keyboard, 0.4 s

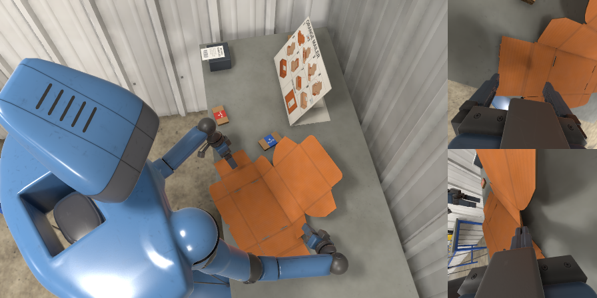R 228 1555 467, -34 57 75, 79 60 -9, 2. L -78 1555 783, 34 92 -20, 44 -34 -83, 94. Base. Camera 2404, -6 88 47, 100 6 0

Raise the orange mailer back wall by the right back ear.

R> a6 f1 s7 i11 q8 l9 x2
